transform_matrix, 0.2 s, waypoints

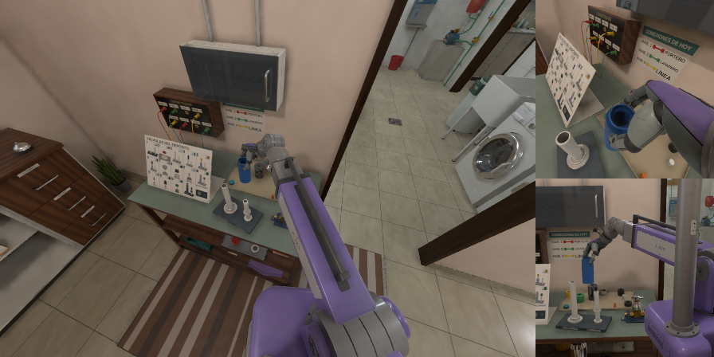R 617 323 292, -12 43 -90, 96 28 1, 51, tips 16 12 122, 24 78 123, 6 79 123, -8 29 64, -17 31 56. Base. Head 4 49. Camera 34 177 864, 65 4 -76, 7 -100 0
matrix: -0.258 0.959 -0.120 0.617 0.858 0.285 0.428 0.323 0.445 0.007 -0.896 0.292; gripper: 0.051; thumb: 0.016 0.012 0.122; index: 0.024 0.078 0.123; middle: 0.006 0.079 0.123; ring: -0.008 0.029 0.064; little: -0.017 0.031 0.056
base: 0.000 0.000 0.000
head: 0.068 0.856

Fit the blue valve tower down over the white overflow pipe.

matrix: -0.356 0.917 -0.180 0.591 0.817 0.399 0.417 0.357 0.454 0.002 -0.891 0.328; gripper: 0.036; thumb: 0.016 0.027 0.120; index: 0.023 0.071 0.122; middle: 0.006 0.069 0.121; ring: -0.008 0.029 0.062; little: -0.016 0.030 0.058
